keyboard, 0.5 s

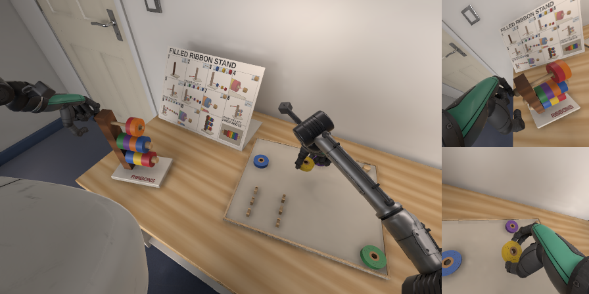R 236 513 414, -15 99 5, 87 10 48, 44, tips 15 17 124, 24 76 126, 6 76 125, -10 40 59, -21 40 53. L -386 393 466, 17 98 -4, -24 1 -97, 19, tips 17 -24 106, 17 -71 107, 6 -44 74, -10 -40 66, -22 -39 59. Base. Camera 601, -3 72 69, 100 4 0

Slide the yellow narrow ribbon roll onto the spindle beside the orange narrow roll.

R> a102 r31 w7 i5 j19 x15 ring -1 2 -2 little 0 1 -1 L> x1 index 0 0 1
